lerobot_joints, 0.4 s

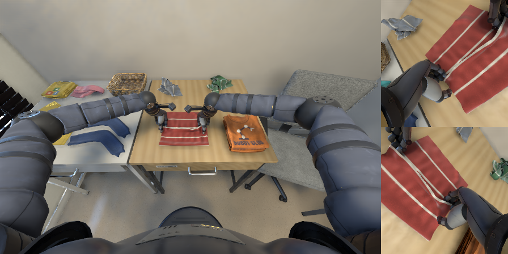R joints 80 24 -102 84 70 -61 55, 555 -63 834, -35 -5 -94, 91 21 -35, 32, tips 15 23 124, 21 70 125, 4 70 125, -12 69 121, -27 72 109. L joints 74 36 -93 86 67 -64 46, 565 151 834, -35 3 -94, -92 17 35, 32, tips 15 -23 124, 21 -70 125, 4 -70 125, -12 -70 121, -28 -71 109. Torso joints 702. Base. Head 0 52. Camera 125 0 1407, 61 0 -79, 0 -100 0
{"right_j1.pos": 80.2, "right_j2.pos": 24.1, "right_j3.pos": -102.4, "right_j4.pos": 83.9, "right_j5.pos": 69.6, "right_j6.pos": -61.4, "right_j7.pos": 54.6, "right_grip.pos": 33, "right_thumb_x.pos": 15.1, "right_thumb_y.pos": 23.1, "right_thumb_z.pos": 124.2, "right_index_x.pos": 21.1, "right_index_y.pos": 70.1, "right_index_z.pos": 124.9, "right_middle_x.pos": 4.0, "right_middle_y.pos": 69.9, "right_middle_z.pos": 124.6, "right_ring_x.pos": -12.0, "right_ring_y.pos": 68.6, "right_ring_z.pos": 121.3, "right_little_x.pos": -27.2, "right_little_y.pos": 71.8, "right_little_z.pos": 109.1, "left_j1.pos": 74.4, "left_j2.pos": 35.9, "left_j3.pos": -93.2, "left_j4.pos": 86.1, "left_j5.pos": 67.2, "left_j6.pos": -63.9, "left_j7.pos": 45.8, "left_grip.pos": 33, "left_thumb_x.pos": 15.1, "left_thumb_y.pos": -23.3, "left_thumb_z.pos": 124.2, "left_index_x.pos": 20.7, "left_index_y.pos": -70.5, "left_index_z.pos": 125.2, "left_middle_x.pos": 3.8, "left_middle_y.pos": -69.7, "left_middle_z.pos": 124.9, "left_ring_x.pos": -12.4, "left_ring_y.pos": -69.5, "left_ring_z.pos": 121.4, "left_little_x.pos": -27.7, "left_little_y.pos": -71.4, "left_little_z.pos": 109.2, "t1.pos": 702.4, "forward.pos": 0.0, "left.pos": 0.0, "turn_left.pos": 0.0, "pan.pos": 0.1, "tilt.pos": 52.1}

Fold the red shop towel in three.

{"right_j1.pos": 81.0, "right_j2.pos": 23.9, "right_j3.pos": -103.6, "right_j4.pos": 83.7, "right_j5.pos": 70.0, "right_j6.pos": -60.3, "right_j7.pos": 54.9, "right_grip.pos": 32, "right_thumb_x.pos": 15.3, "right_thumb_y.pos": 23.5, "right_thumb_z.pos": 124.0, "right_index_x.pos": 21.1, "right_index_y.pos": 70.0, "right_index_z.pos": 124.9, "right_middle_x.pos": 4.0, "right_middle_y.pos": 69.9, "right_middle_z.pos": 124.5, "right_ring_x.pos": -12.1, "right_ring_y.pos": 69.6, "right_ring_z.pos": 121.1, "right_little_x.pos": -27.0, "right_little_y.pos": 72.4, "right_little_z.pos": 108.9, "left_j1.pos": 74.3, "left_j2.pos": 35.8, "left_j3.pos": -93.2, "left_j4.pos": 86.0, "left_j5.pos": 66.8, "left_j6.pos": -63.6, "left_j7.pos": 46.0, "left_grip.pos": 33, "left_thumb_x.pos": 15.2, "left_thumb_y.pos": -23.6, "left_thumb_z.pos": 124.2, "left_index_x.pos": 20.6, "left_index_y.pos": -70.1, "left_index_z.pos": 125.4, "left_middle_x.pos": 3.8, "left_middle_y.pos": -69.8, "left_middle_z.pos": 124.8, "left_ring_x.pos": -12.7, "left_ring_y.pos": -69.2, "left_ring_z.pos": 121.8, "left_little_x.pos": -27.5, "left_little_y.pos": -71.9, "left_little_z.pos": 109.0, "t1.pos": 702.7, "forward.pos": 0.1, "left.pos": 0.0, "turn_left.pos": 0.0, "pan.pos": 0.0, "tilt.pos": 52.0}
